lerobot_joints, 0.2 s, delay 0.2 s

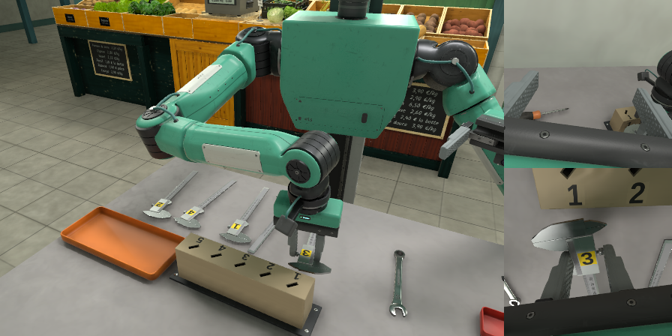R joints 75 16 -75 90 -99 101 74, 570 4 928, -9 2 -100, -2 -100 -2, 35. L joints 24 38 2 135 -126 63 10, 567 246 1153, 84 -52 -14, -52 -85 2, 110. Torso joints 609. Camera 1086 64 1406, -82 -26 -50, -30 95 0
{"right_j1.pos": 75.5, "right_j2.pos": 15.9, "right_j3.pos": -75.4, "right_j4.pos": 90.2, "right_j5.pos": -98.9, "right_j6.pos": 100.7, "right_j7.pos": 73.5, "right_grip.pos": 32, "left_j1.pos": 24.0, "left_j2.pos": 38.2, "left_j3.pos": 1.9, "left_j4.pos": 135.0, "left_j5.pos": -126.1, "left_j6.pos": 63.1, "left_j7.pos": 9.9, "left_grip.pos": 100, "t1.pos": 609.1}

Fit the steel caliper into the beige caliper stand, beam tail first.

{"right_j1.pos": 85.3, "right_j2.pos": 19.9, "right_j3.pos": -74.2, "right_j4.pos": 97.8, "right_j5.pos": -97.4, "right_j6.pos": 98.7, "right_j7.pos": 72.5, "right_grip.pos": 0, "left_j1.pos": 24.2, "left_j2.pos": 38.2, "left_j3.pos": 1.8, "left_j4.pos": 134.9, "left_j5.pos": -126.1, "left_j6.pos": 63.2, "left_j7.pos": 9.9, "left_grip.pos": 100, "t1.pos": 608.4}
